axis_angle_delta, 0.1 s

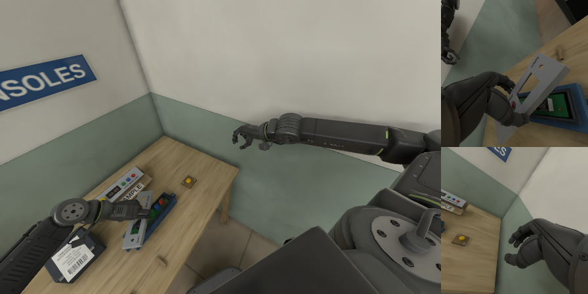R 468 -272 1077, 22 23 -95, 92 26 28, 20, tips 12 23 104, 20 56 106, 5 56 105, -9 34 56, -18 33 50. L 440 154 903, 27 -13 -95, 33 94 -4, 53, tips 14 -7 105, 20 -73 105, 5 -72 105, -9 -36 47, -19 -35 43. Base. Head -25 45. Camera 127 -35 1472, 64 -30 -71, -42 -91 0

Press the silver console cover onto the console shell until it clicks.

right position: 0.0 0.0 0.0; gripper: 2.0; thumb: 0.0 0.0 0.0; index: 0.0 0.0 0.0; middle: 0.0 0.0 0.0; ring: 0.0 0.0 0.0; little: 0.0 0.0 -0.1
left position: 0.6 -0.9 -0.1; rotation: 0.00 -0.04 -1.00 12.5; gripper: 3.8; thumb: 0.0 -2.3 -0.3; index: -0.1 1.0 0.0; middle: 0.0 1.2 -0.2; ring: 0.0 0.0 0.0; little: 0.0 0.0 0.0
base: 0.0 0.0 0.0
head: 0.1 0.0
